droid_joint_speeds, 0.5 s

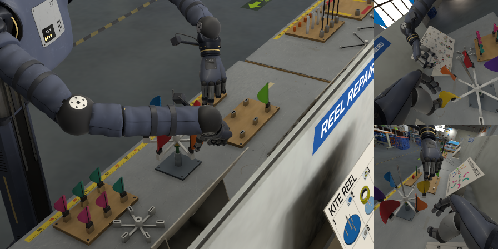R joints 66 20 -78 53 114 -67 -43, 574 -45 209, -40 15 -90, 34 94 0, 33, tips 15 23 124, 24 70 125, 6 70 125, -10 40 66, -21 39 59. L joints 70 47 -86 95 95 -45 -31, 537 128 238, 2 -4 -100, -34 94 -4, 15, tips 15 -32 124, 24 -62 126, 7 -62 125, -10 -41 66, -22 -39 60. Torso joints 785. Base. Camera 983 -1290 1139, -29 78 -55, 95 31 -5

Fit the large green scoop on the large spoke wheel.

[0.00, 0.00, 0.00, 0.00, 0.00, 0.00, 0.00, 0.66, 0.000, 0.000, 0.000, 0.000, 0.000, 0.000, 0.000, 0.000, 0.000, 0.000, 0.000, 0.000, 0.000, 0.000, 0.000, 0.02, 0.28, 0.01, -0.14, 0.05, 0.07, 0.10, 0.84, 0.000, 0.000, 0.000, 0.000, 0.000, 0.000, 0.000, 0.000, 0.000, 0.000, 0.000, 0.000, 0.000, 0.000, 0.000, 0.000, 0.000, 0.000, 0.000]
